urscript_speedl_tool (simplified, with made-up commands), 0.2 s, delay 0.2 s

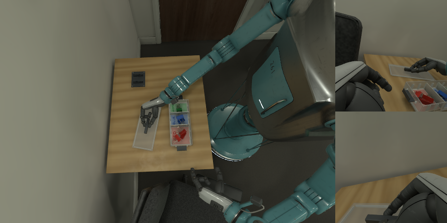R -102 715 188, -19 56 -81, -97 0 22, 0, tips 16 36 124, 16 57 126, 6 44 68. L 130 645 -10, -2 57 82, 100 0 3, 52, tips 15 -1 125, 16 -93 126, 6 -44 75. Base. Camera 737, -1 94 33, 100 1 0

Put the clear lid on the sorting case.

right: speedl(in_tool([0.088, 0.000, -0.063, 0.07, 0.00, -0.04]), a=5)
right: rq_move(255)
right: set_thumb([0.003, -0.026, 0.011])
right: set_index([-0.003, 0.027, 0.015])
right: set_middle([0.000, 0.000, -0.006])
left: speedl(in_tool([0.000, 0.000, 0.000, 0.00, 0.00, 0.00]), a=5)
left: rq_move(158)
left: set_thumb([0.000, -0.037, 0.000])
left: set_index([0.000, 0.038, 0.000])
left: set_middle([0.000, 0.000, 0.000])
set_base([0.000, 0.000, 0.00])
